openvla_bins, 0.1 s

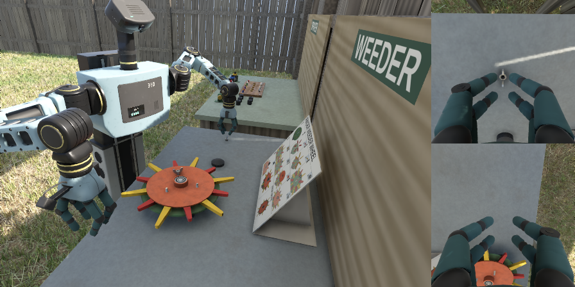R -276 173 562, -2 90 44, -97 -14 22, 30, tips 19 -23 131, 19 23 131, -19 23 131, -19 -23 131. L 62 -66 1352, -3 89 46, 97 14 -20, 18, tips 18 17 131, 19 -17 131, -19 -17 131, -19 17 131. Base. Camera 619, 3 -89 -46

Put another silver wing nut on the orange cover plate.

128 128 128 128 128 128 67 128 128 128 128 128 128 128 128 128 128 128 128 128 131 129 128 128 128 40 128 128 128 128 128 128 128 128 128 128 128 128 128 128 128
